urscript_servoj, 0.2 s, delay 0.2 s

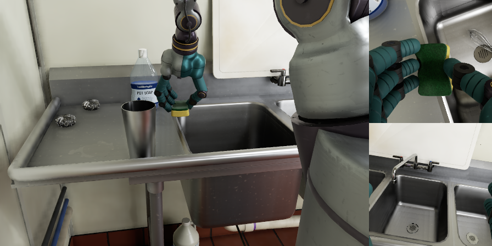R joints 5 33 -15 133 110 69 -93, 674 -53 1250, 64 76 -14, 77 -62 13, 202, tips 0 -119 232, 37 116 235, 0 116 235, -37 116 235. L joints 74 26 19 120 65 -12 -16, 416 751 986, 28 29 -91, 45 -88 -14, 40, tips 0 36 232, 37 -29 235, 0 -32 235, -37 -33 235. Torso joints 237. Camera -501 82 1385, 75 53 -40, 58 -82 0
servoj([0.0947, 0.5725, -0.2586, 2.3282, 1.9196, 1.1989, -1.6291]) # right
rq_move(0) # right
set_thumb([0.000, -0.119, 0.232]) # right
set_index([0.037, 0.116, 0.235]) # right
set_middle([0.000, 0.116, 0.235]) # right
set_ring([-0.037, 0.116, 0.235]) # right
servoj([1.2852, 0.4461, 0.3318, 2.0867, 1.1356, -0.2136, -0.2764]) # left
rq_move(205) # left
set_thumb([0.000, 0.036, 0.232]) # left
set_index([0.037, -0.029, 0.235]) # left
set_middle([0.000, -0.032, 0.235]) # left
set_ring([-0.037, -0.033, 0.235]) # left
set_torso([0.237])

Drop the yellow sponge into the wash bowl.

servoj([0.0947, 0.5726, -0.2584, 2.3280, 1.9183, 1.1995, -1.6288]) # right
servoj([1.2217, 0.5678, 0.4317, 2.0799, 1.0818, -0.4058, -0.0623]) # left
rq_move(224) # left
set_thumb([0.000, 0.032, 0.231]) # left
set_middle([0.000, -0.029, 0.235]) # left
set_ring([-0.037, -0.030, 0.234]) # left
